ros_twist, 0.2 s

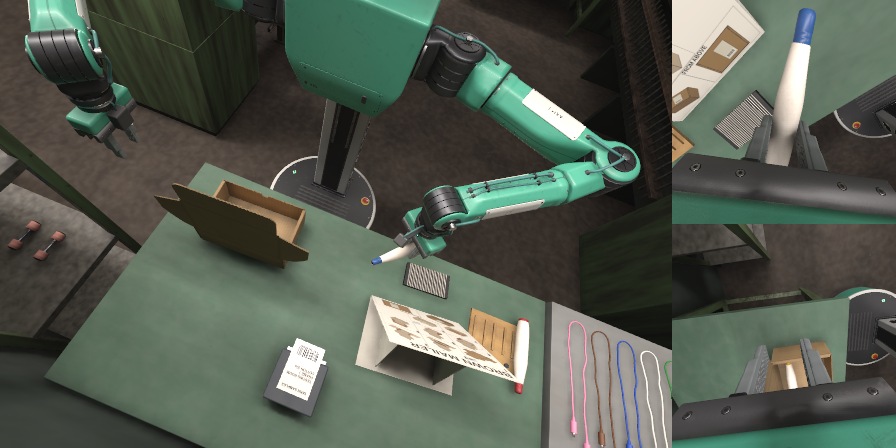R 534 -354 283, 1 -1 -100, -100 -6 0, 38. L 431 339 150, 4 4 -100, -73 -69 -6, 28. Base. Camera 812 154 864, -46 -3 -89, -36 92 15

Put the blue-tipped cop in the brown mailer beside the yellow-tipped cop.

right_twist: {linear: {x: 0.000, y: 0.000, z: 0.000}, angular: {x: 0.00, y: 0.00, z: 0.00}}
right_gripper: {position: 0.038}
left_twist: {linear: {x: 0.040, y: -0.280, z: -0.008}, angular: {x: 0.02, y: -0.06, z: -0.50}}
left_gripper: {position: 0.026}
cmd_vel: {linear: {x: 0.000, y: 0.000}, angular: {z: 0.00}}
